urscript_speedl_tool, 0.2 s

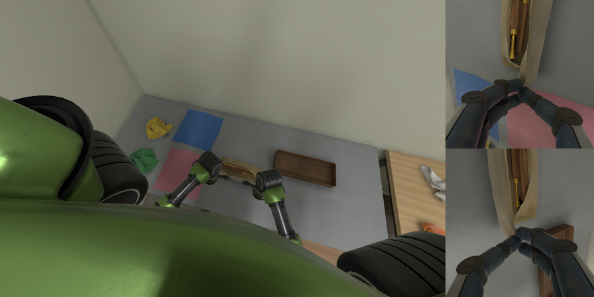R 183 829 183, 14 89 44, 27 -46 84, 0, tips 0 -7 146, 12 5 147, -12 5 147. L -36 829 249, 14 89 44, -27 46 -84, 0, tips 0 7 146, 12 -4 146, -12 -4 147. Base. Head 18 66. Camera 1784, 0 91 41, 100 0 0

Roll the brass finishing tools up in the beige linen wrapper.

speedl(in_tool([-0.002, 0.088, 0.016, -0.06, -0.02, -0.02]), a=5) # right
rq_move(255) # right
set_thumb([0.000, 0.000, 0.000]) # right
set_index([0.000, 0.000, 0.000]) # right
set_middle([0.000, 0.000, 0.000]) # right
speedl(in_tool([-0.003, -0.085, 0.014, 0.05, 0.03, -0.02]), a=5) # left
rq_move(255) # left
set_thumb([0.000, 0.000, 0.000]) # left
set_index([0.000, 0.000, 0.000]) # left
set_middle([0.000, 0.000, 0.000]) # left
set_base([0.000, 0.000, 0.00])
set_head([0.00, 0.00])
